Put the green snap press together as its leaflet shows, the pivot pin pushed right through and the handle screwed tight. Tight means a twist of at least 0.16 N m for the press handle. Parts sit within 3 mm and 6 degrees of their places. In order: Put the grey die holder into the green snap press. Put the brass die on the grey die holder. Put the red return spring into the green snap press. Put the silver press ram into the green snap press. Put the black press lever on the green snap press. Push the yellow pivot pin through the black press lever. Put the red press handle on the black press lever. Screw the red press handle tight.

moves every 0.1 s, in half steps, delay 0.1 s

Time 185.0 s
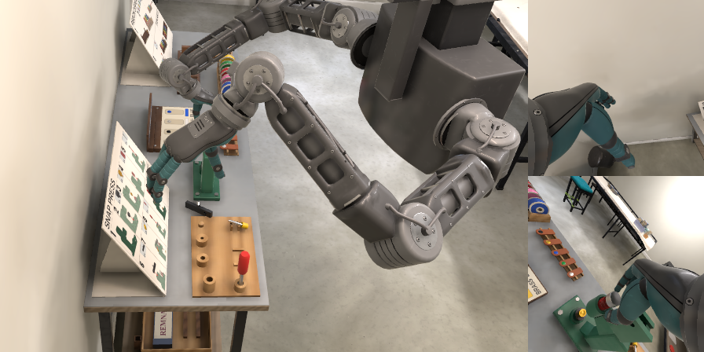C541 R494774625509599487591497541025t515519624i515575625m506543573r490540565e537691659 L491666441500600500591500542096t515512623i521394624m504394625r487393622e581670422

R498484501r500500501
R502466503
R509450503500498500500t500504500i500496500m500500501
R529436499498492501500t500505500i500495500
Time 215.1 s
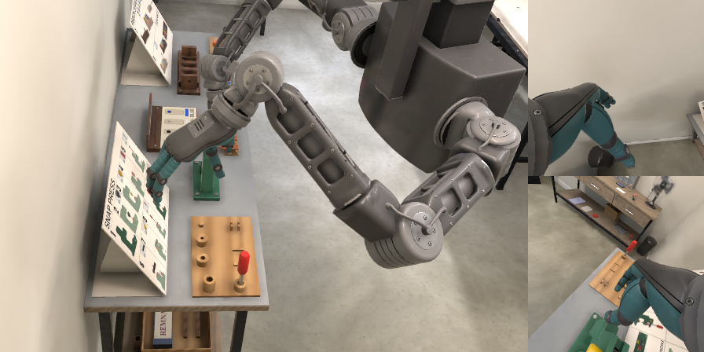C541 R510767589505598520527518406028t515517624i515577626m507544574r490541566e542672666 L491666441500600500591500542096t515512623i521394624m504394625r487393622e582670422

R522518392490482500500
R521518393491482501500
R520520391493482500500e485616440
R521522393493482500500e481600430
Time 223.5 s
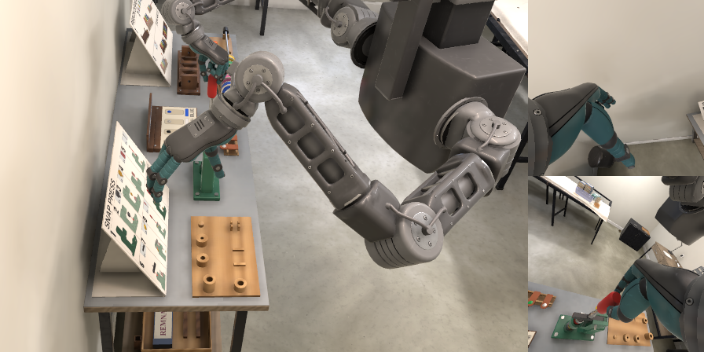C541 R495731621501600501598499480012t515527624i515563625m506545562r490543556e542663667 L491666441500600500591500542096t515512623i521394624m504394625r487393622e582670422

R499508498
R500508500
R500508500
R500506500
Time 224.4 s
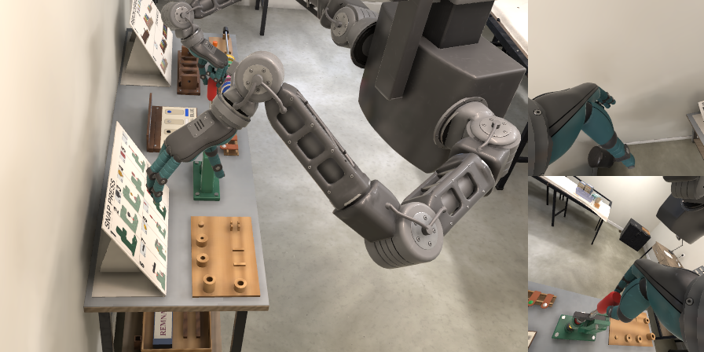C541 R495733621501600501598499478012t515527624i515563625m506545562r490543556e542662667 L491666441500600500591500542096t515512623i521394624m504394625r487393622e582670422

R500504500500592500500
R499502498498606501500
R497502499498614501500
R498502501497614499500
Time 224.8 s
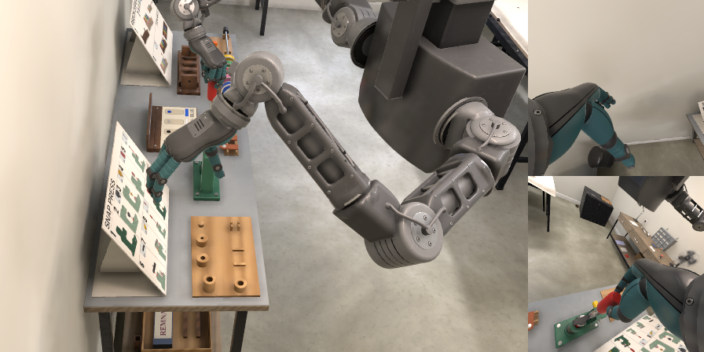C541 R494733621501600501562500421012t515527624i515563625m506545562r490543556e550643667 L491666441500600500591500542096t515512623i521394624m504394625r487393622e582670422

R498502501497614499500
R498504501500614500500
R500504500500614500500
R502504499498614501500
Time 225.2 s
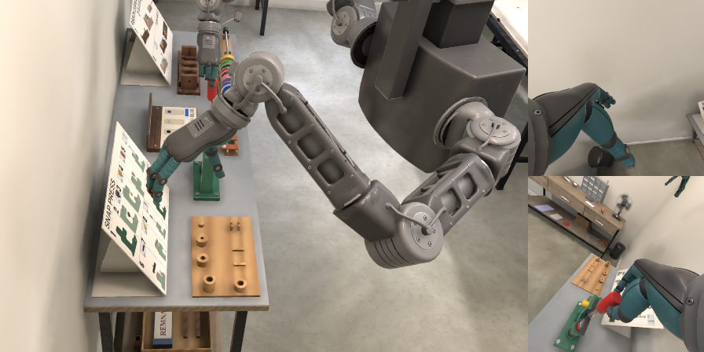C541 R493733621502600500484500401012t514527624i515563625m506545562r490543556e562628665 L491666441500600500591500542096t515512623i521394624m504394625r487393622e582670422

R503504501497614499500t504517495i502486496
R503504501497614499500
R503504498500612500500
R502504496500612500500
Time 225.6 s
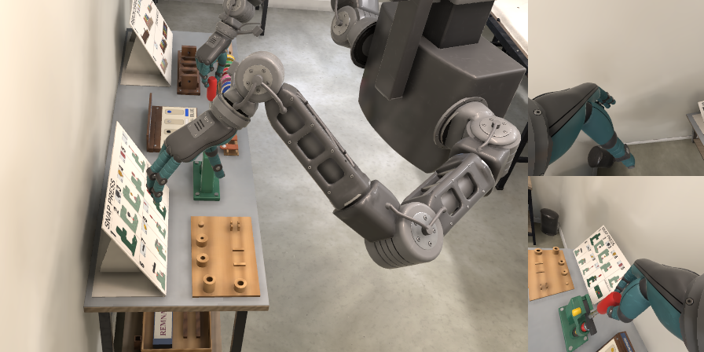C541 R493733622501600498416500445012t514527624i515564625m506545562r490543556e567616658 L491666441500600500591500542096t515512623i521394624m504394625r487393622e582670422

R502504496500612500500e455460449
R505504497500612500500
R504504495500612500500e442504479
R504504495499614498500t504517495i503484495
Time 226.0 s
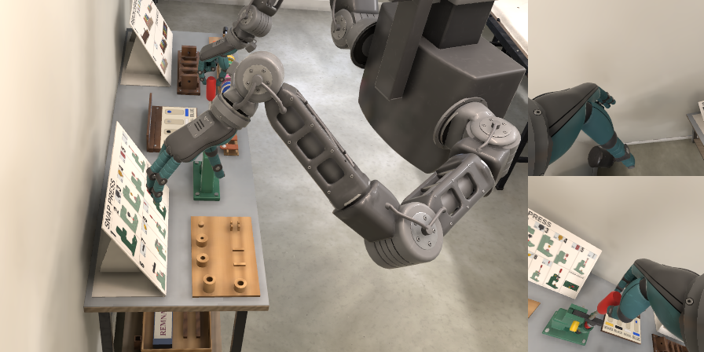C541 R494733623499600498403500524012t515528624i515564625m506545562r490543556e557611650 L491666441500600500591500542096t515512623i521394624m504394625r487393622e581670422

R507504495499614498500
R505506494499612498500
R504506492499612498500
R503506491499610498500t502513497i501487497e434588521
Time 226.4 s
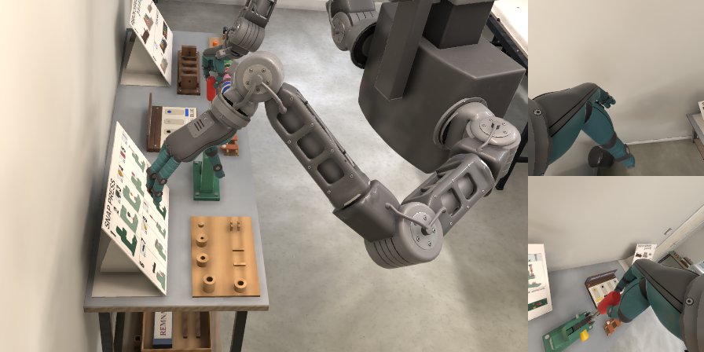C541 R494733623498600499452500588012t515528624i516564626m506545562r490543556e544623654 L491666441500600500591500542096t515512623i521394624m504394625r487393622e581670422

R502506492499600498500t501504499i500496499e446576513
R502506492499582498500t500499500i500501500
R501506494497548499500t500496500i500503500
R499504496497518499500t500494500i500504500
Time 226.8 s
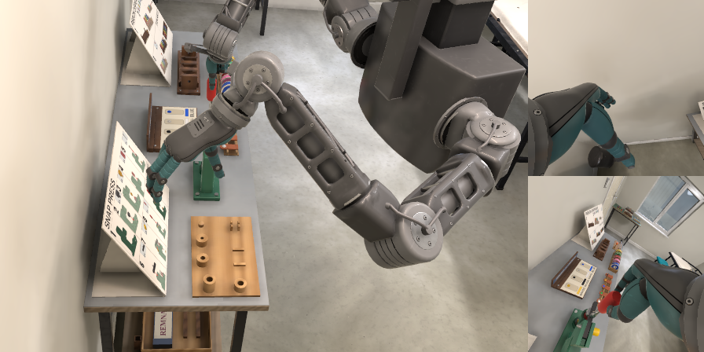C541 R495733622498600501516500599014t515527624i515566626m506545562r490543556e536635656 L491666441500600500591500542096t515512623i521394624m504394625r487393622e582670422

Rt500491500i500509499m500499505r500498504
Rt500495500i500509499m500499506r500499505
Rt500497501i500505500m500501507r500499505
Ri500501500m500500506r500499506
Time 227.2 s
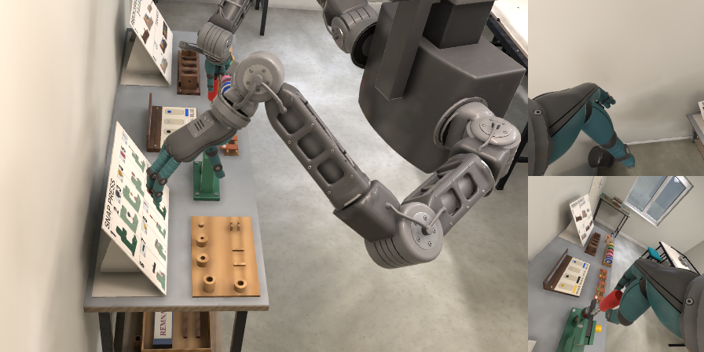C541 R495734622499600500519501598025t515519624i515575625m506544567r490542560e536635656 L491666441500600500591500542096t515512623i521394624m504394625r487393622e582670422

Rm500500505
Ri500499500m500499504r500499504
R500500500500494500500
R498500501500474500500
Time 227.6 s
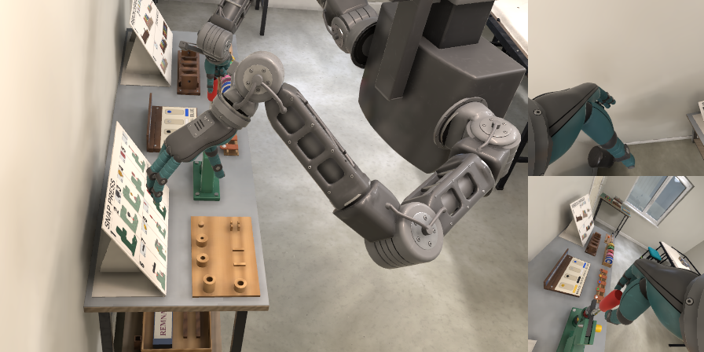C541 R495734622499600500518501598025t515519625i515575625m506544573r490541565e536635656 L491666441500600500591500542096t515512623i521394624m504394625r487393622e582670422

R499500503502450499500m500500501e517470496
R501500504502432499500
R501500504501426497500t500503500i500498500
R499500503501432497500t500508499i500493499m500500499r500500499e535452491
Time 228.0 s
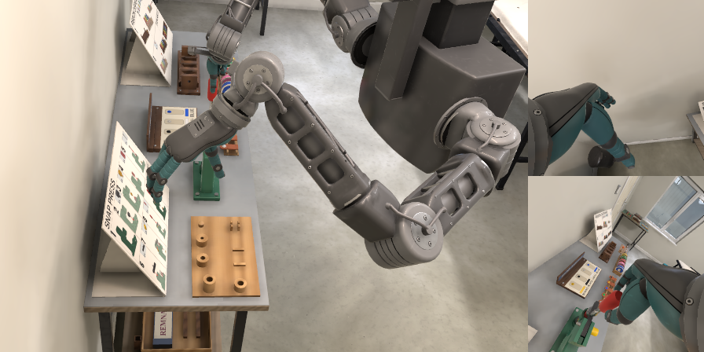C541 R495734622500600500480500598025t515519625i515575625m506543574r490541566e541628655 L491666441500600500591500542096t515512623i521394624m504394625r487393622e582670422

R501498502502446499500t500506500i500495500m501500500r500499500
R500498500500466500500t500505500i500496500m500500501
R500500500500482500500t500503500i500497500m500500501r500500501
Rt500504500i500496500
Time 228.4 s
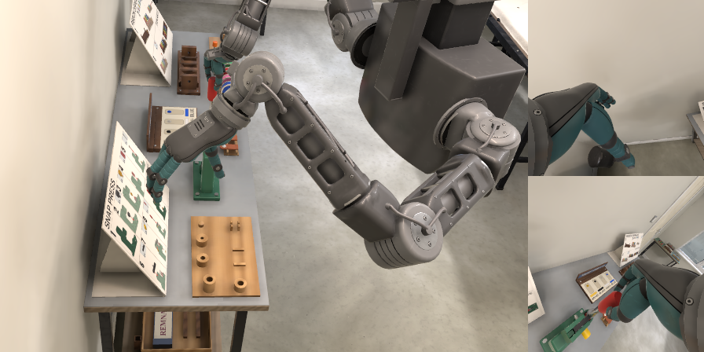C541 R495734622501600500448500586016t515525625i515570625m506543574r490540566e546622654 L491666441500600500591500542096t515512623i521394624m504394625r487393622e581670422

Rt500502500i500496500
Rt500499500i500496500
Rt500504499i500497499
R498500501500508500500t501511497i501492498m500500497r500500498
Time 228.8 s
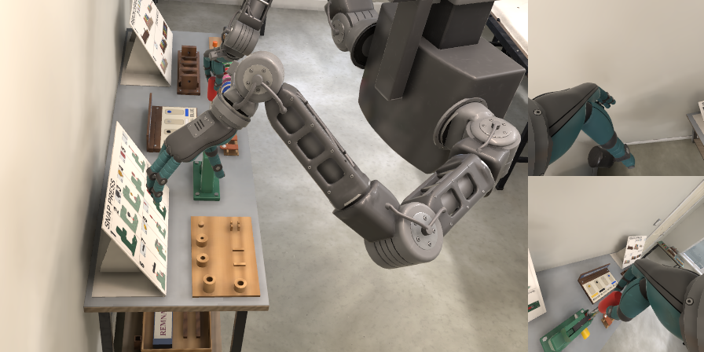C541 R495734622501600500447500585014t515526625i515566625m506543575r490540566e546622654 L491666441500600500591500542096t515512623i521394624m504394625r487393622e581670422

R500500500498528501500t502518495i502486496r500500497
R500500500498552501500t502518495i502485496m500500497e473532507
R500500500500572500500i502485495m500500497r500500497
R500500500500578500500t501511497i501490497m500500498r500500499
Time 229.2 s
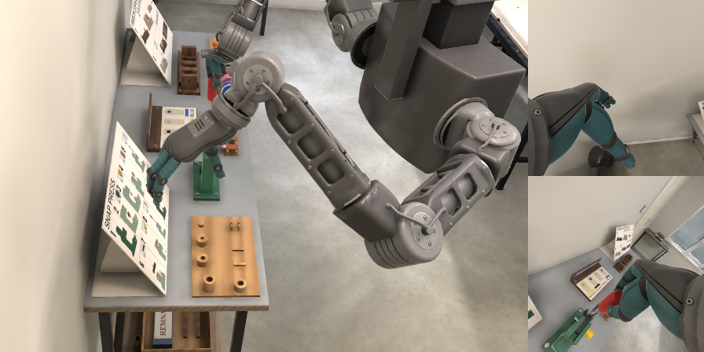C541 R495734623500600500478500598011t515528624i516565625m506543571r490540563e541628655 L491666441500600500591500542096t515512623i521394624m504394625r487393622e581670422

R500500500500572500500t500502499i500498499m500500501r500500501
R500500500500550500500t500498500i500502500
R500500500500504500500t501496500i500504500
R500500500500460500500t501493500i500507500e513472494
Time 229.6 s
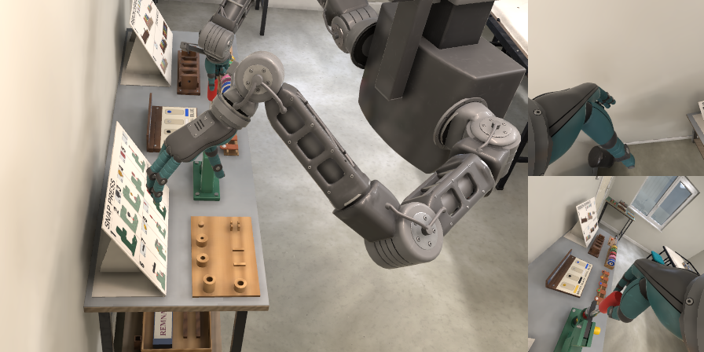C541 R495734623500600500511500599015t514526624i516568625m506543572r490540564e537635656 L491666440500600500591500542096t515512623i521394624m504394625r487393622e581670422

R501500502502434499500t501493500i499507500m500500501r500500501
R500498500502426499500t500497500i499503500m500500502r500500502
R500500500500432500500
R501500502500444500500t501506500i500496500e532456490
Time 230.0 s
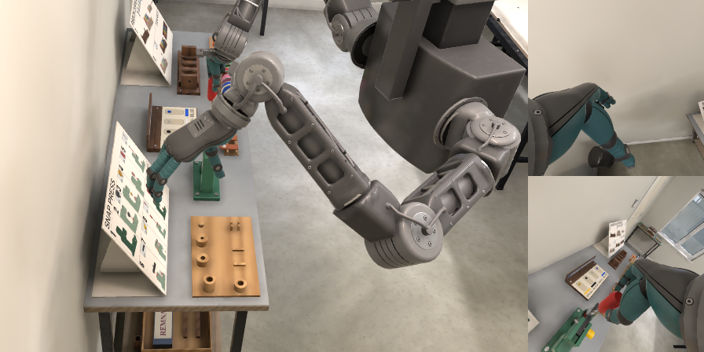C541 R495734623500600500463500593023t515520624i515573625m506543573r490540566e543626655 L491666441500600500591500542096t515512623i521394624m504394625r487393622e582670422

R501500502500464500500t500505500
R500498500500482500500t500505500i500496500
Rt500504500i500497500
R500500500i500497500
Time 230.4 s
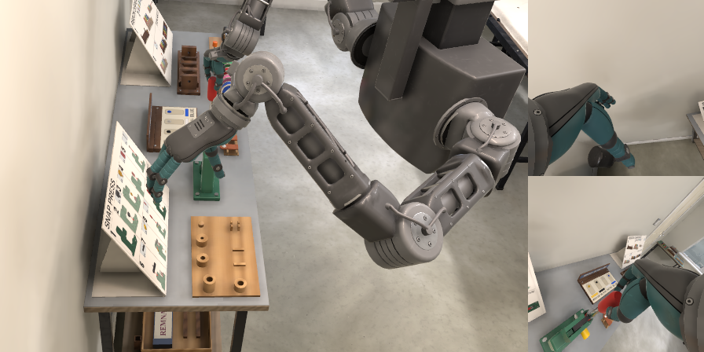C541 R495734623500600500447500585016t515526624i515569625m506543574r490540566e546622654 L491666441500600500591500542096t515512623i521394624m504394625r487393622e581670422

Rt500501500i500496500
Rt500498500
R500500500498508501500i500496500
R500500500498528501500t500506499i500497499
R499500498500552500500t501511498i501492498m500500497r500500497
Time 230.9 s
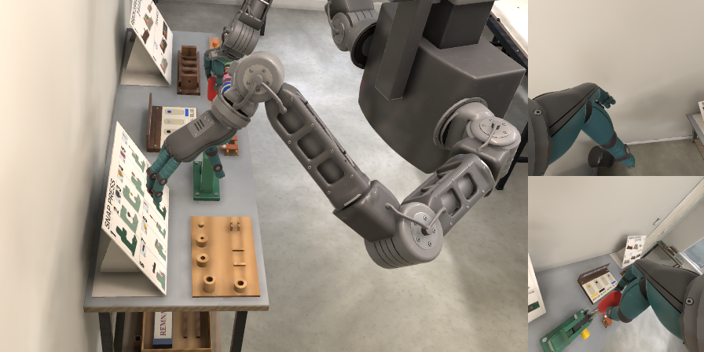C541 R495734623500600500451500587015t515525624i515566625m506543574r490540566e545624655 L491666441500600500591500542096t515512623i521394624m504394625r487393622e581670422

R499500498500570500500t501509498i501495498e460552508
R499500498500578500500t501504499i500497499m500500498r500500498
R502500499500572500500t501500500i500499500m500500502r500500502
R502500499500550500500t501497500i500501500
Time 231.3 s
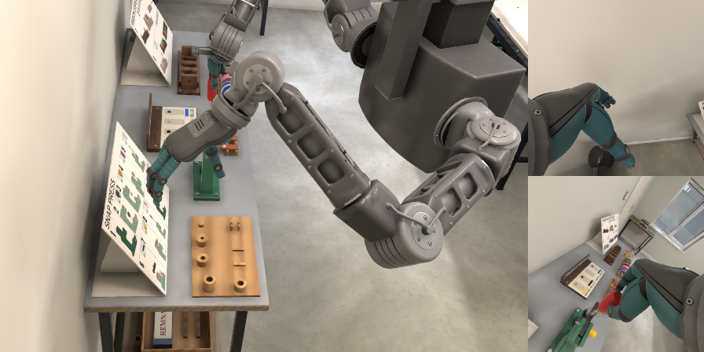C541 R495734622500600500499500600013t514527624i515566625m507543571r490540563e538635657 L491666441500600500591500542096t515512623i521394624m504394625r487393622e582670422

R500500500500504500500t501495500i500503500
R500502500500462500500t501492500i500506500e513474494
R500500500502434499500t500494500i500507500m500500501
R500500500502426499500t500498500i500503500
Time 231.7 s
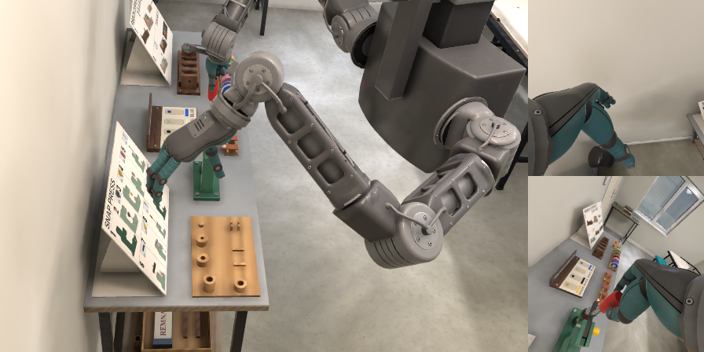C541 R495734622499600500501500600019t515523624i515569625m507543573r490541566e538634657 L491666441500600500591500542096t515512623i521394624m504394625r487393622e582670422

R500498500500432500500e535448491
R501500502500444500500t500506500i499496500
R500500500500464500500
R500500500500482500500i500496500
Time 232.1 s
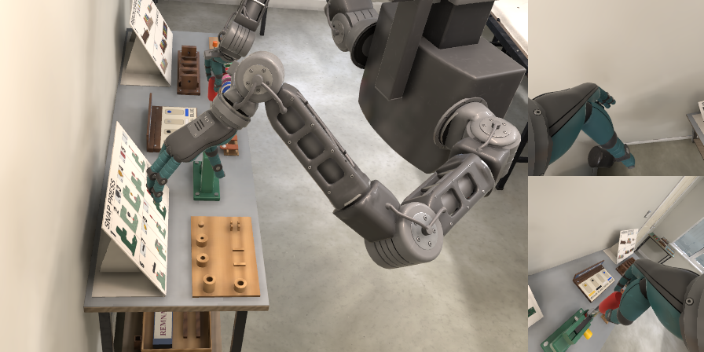C541 R495734623500600500451500587020t515523624i515571625m507543574r490541566e546623655 L491666441500600500591500542096t515512623i521394624m504394625r487393622e581670422

Rt500503500i500496500
Rt500503500i500496500
Ri500496500
Rt500498500i500496500
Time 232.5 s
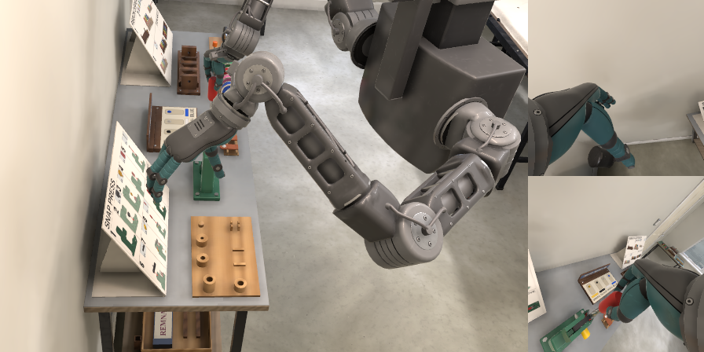C541 R495734622500600500447500585014t515526624i515567625m507543574r490541566e546623655 L491666441500600500591500542096t515512623i521394624m504394625r487393622e581670422

R500500500500506500500t500501500i500499500
R500500500498528501500t501508498i501493498m500500499r500500499
R499500498498552501500t501515496i502487496m500500497r500500497
R499500498500572500500t501515496e461554510
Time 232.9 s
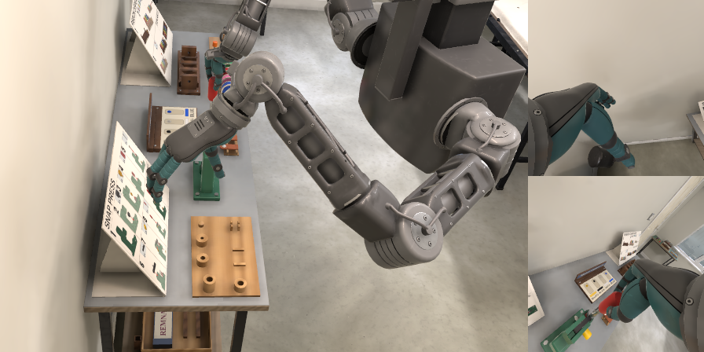C541 R495734622499600500464500593012t514527624i515565625m507543573r490541565e544627656 L491666441500600500591500542096t515512623i521394624m504394625r487393622e581670422

R500500500500578500500t501509498i501492498r500500499
R500500500500572500500t501501500i500498500m500500501r500500502
R500500500499550498500t501497500i500502500m500500502
R500500500499504498500t501495500i500504500
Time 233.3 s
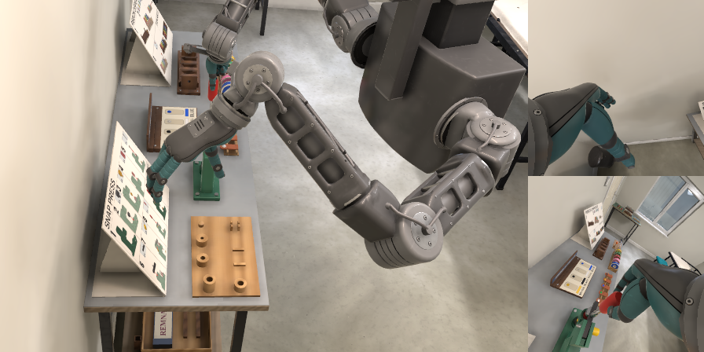C541 R495734623500600500513500599014t514526624i515566625m507543572r490541565e537637658 L491666441500600500591500542096t515512623i521394624m504394625r487393622e582670422

R500500500500460500500t501493500i500507500e513472494
R500500500501434502500i500508500m500500501r500500501
R500500500502426499500t501498500i500503500
R503500501502432499500e534446489
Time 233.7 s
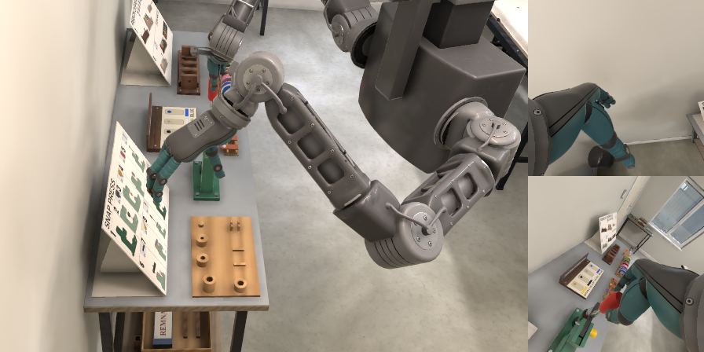C541 R495734622500600500474500597024t515520624i515574625m507543574r490541566e542630657 L491666441500600500591500542096t515512623i521394624m504394625r487393622e582670422

R503498501500446500500t501505500i500496500
R500498500500464500500i500496500m499500500
R500500500500482500500i500496500
R500500500t500503500i500496500
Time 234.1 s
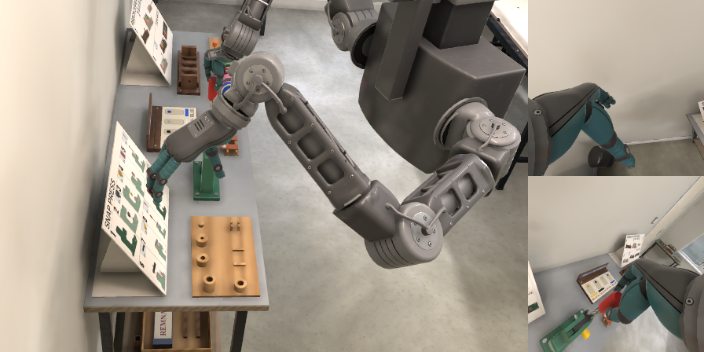C541 R495734622500600500448500585017t516525624i516570625m506543574r490541566e546623655 L491666441500600500591500542096t515512623i521394624m504394625r487393622e581670422

R500500500498498501500i499496500
Rt499502500i499496500
Rt500503500i500495500
R500500500500508500500t500500501i501495500
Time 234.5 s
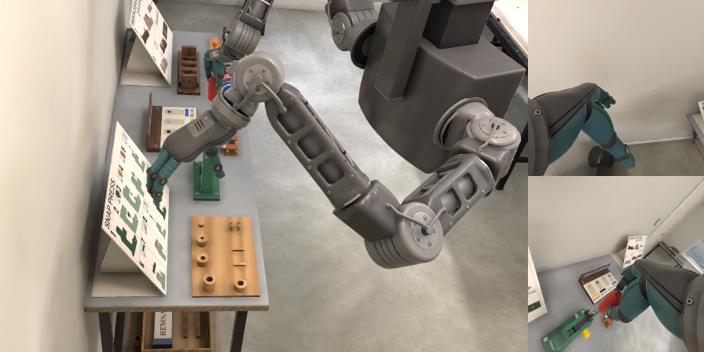C541 R495734622500600500447500585014t515526624i515567626m506543574r490541566e547623655 L491666441500600500591500542096t515512623i521394624m504394625r487393622e581670422

R498500501500530500500t500503500i501495499
R499500498500552500500t501510498i501489497m500500497r500500497e469540507
R499500498500570500500t502518495i502485495
R499500498500578500500t502511497i501490497m500500498r500500498
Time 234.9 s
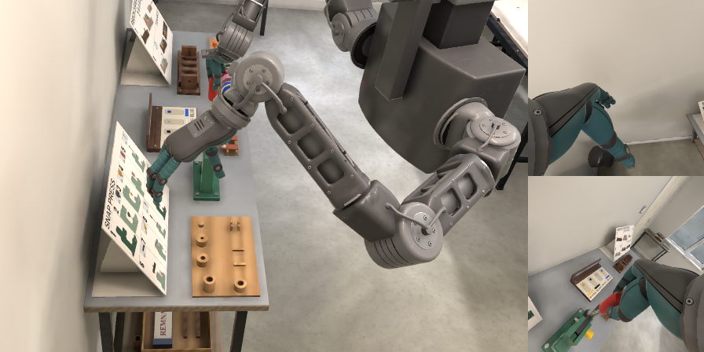C541 R495734622499600500478500597012t514527624i515564625m506543572r490541564e542630657 L491666441500600500591500542096t515512623i521394624m504394625r487393622e581670422

R499500498499574498500t500501500i500498500m500500502r500500502e470556509
R500500500499550498500t500496500i500502500
R500500500500504500500t500494500i500504500
R500502500500460500500t500492500i500508500
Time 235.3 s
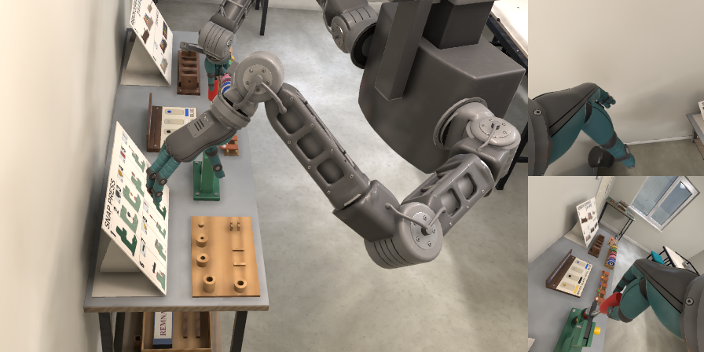C541 R495734623500600500511500599016t514524624i516567626m506543573r490541566e538638658 L491666441500600500591500542096t515512623i521394624m504394625r487393622e581670422

R500500500500434500500t501494500i500510500
R500500500500426500500t501499500i500506500e532442490
R502500499501432502500i500501500m500500501
R503500501500444500500t500507500i499495500
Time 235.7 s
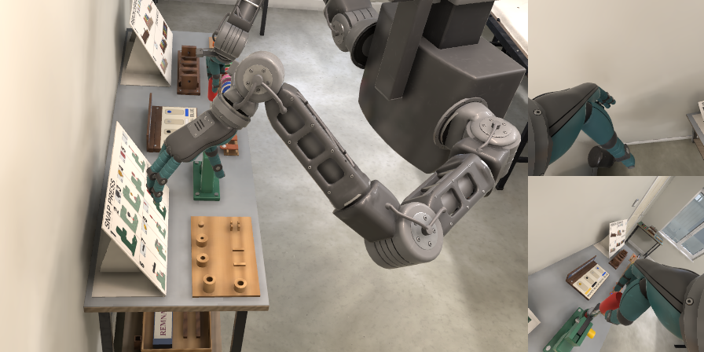C541 R495734622500600500463500593024t515520624i516575626m506543574r490541566e544628656 L491666441500600500591500542096t515512623i521394624m504394625r487393622e582670422

R501500502500464500500
R498498501500482500500t500505500i499494500
Rt500504500i500494500
Rt500504500i500494500
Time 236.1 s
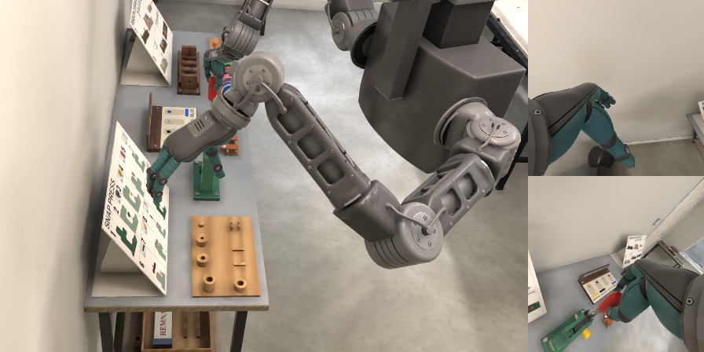C541 R495734622500600500447500585015t515526624i515569626m506543574r490541566e547624656 L491666441500600500591500542096t515512623i521394624m504394625r487393622e582670422

Rt500504500i500493500
Rt500501500i500497500
R500500500500508500500t500507498i501492497m500500499r500500499
R500500500500528500500t501514496i502486495m500500497r500500497
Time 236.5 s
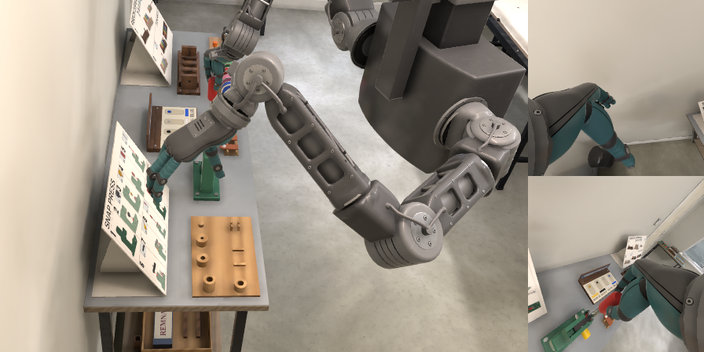C541 R495734622500600500449500586013t515526625i515565626m506543574r490541566e546624656 L491666441500600500591500542096t515512623i521394624m504394625r487393622e581670422

R502502499500552500500t502518495i503483494e470540509
R502500499500572500500t503518495m500500497r500500497
R499500498500578500500t502512497i502489497r500500499
R499500498500572500500t501502499i500497499m500500501r500500501e470554506
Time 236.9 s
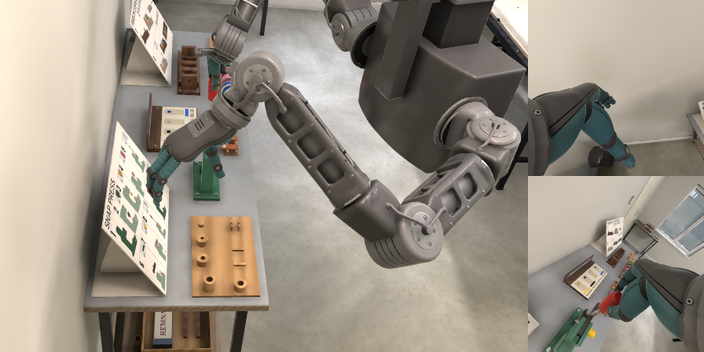C541 R495734622500600500492500600012t514528624i516565625m506544571r490541562e540635658 L491666441500600500591500542096t515512623i521394624m504394625r487393622e582670422

R500500500502550499500t500498500i499502500m500500502r500500502
R502500499502504499500t500496500i499504500
R502500499500460500500t500493500i499507500
R500500500500434500500t501493500i500508500m500500501r500500501
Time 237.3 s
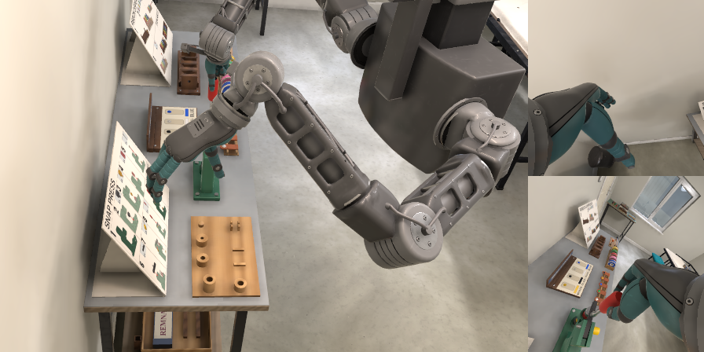C541 R495734622500600500506500600016t514525624i515568625m506544573r490541564e537639658 L491666441500600500591500542096t515512623i521394624m504394625r487393622e581670422

R501500502500426500500t501497500i500505500
R501500502500432500500i500501500m500500501r500500502e534440489
R501500502500444500500t501506500i500495500m500500501
R500498500500464500500
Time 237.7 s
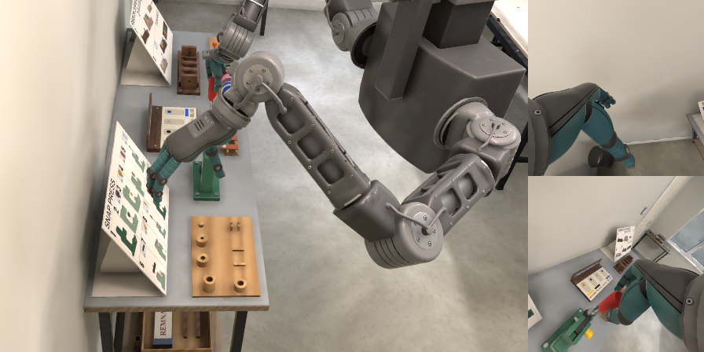C541 R495734622500600500454500589022t515521624i515573625m506543574r490541566e545626656 L491666441500600500591500542096t515512623i521394624m504394625r487393622e582670422

R500498500500482500500i500495500
Rt500503500i500495500
Rt500503500i500495500
Rt500503500i500495500
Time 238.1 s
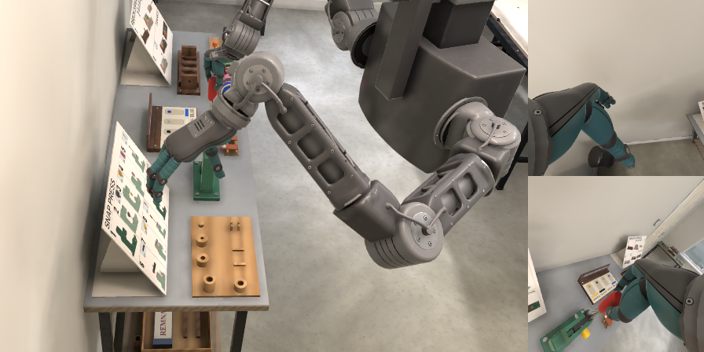C541 R495734622500600500447500585014t515526624i515567626m506543574r490541566e547624656 L491666441500600500591500542096t515512623i521394624m504394625r487393622e582670422

Rt499500500i500498500
R500502500500508500500t500506499i501492498m500500499r500500499
R500502500500528500500t501513497i502486496m500500497r500500497
R499500498500552500500t502518495i502483494e471542508
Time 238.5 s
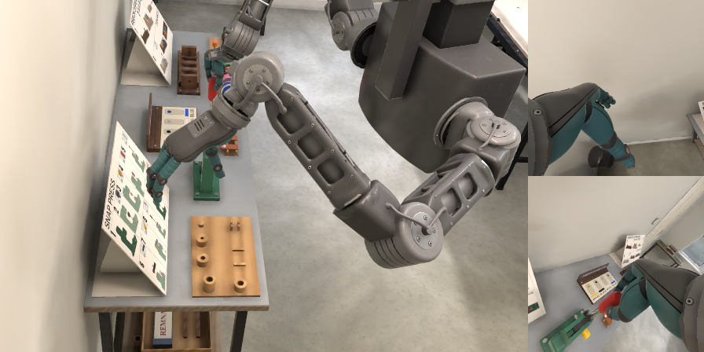C541 R495734622500600500455500589013t514526624i515565625m506543573r490541565e545626657 L491666441500600500591500542096t515512623i521394624m504394625r487393622e582670422

R499500498500570500500m500500497r500500497
R499500498500578500500t502512497i501489497r500500499
R500500500500572500500t501502500i501498500m500500501r500500501
R500500500500550500500t500498500i500502500r500500502
